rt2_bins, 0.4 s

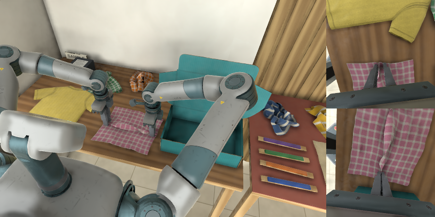R 512 -107 13, 1 0 -100, 100 0 1, 2. L 526 134 13, 0 0 -100, 100 0 0, 20. Base. Camera -126 -287 840, 70 15 -70, 24 -97 3

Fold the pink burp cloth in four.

0 128 128 128 128 128 128 251 124 128 128 128 127 128 234 128 128 128
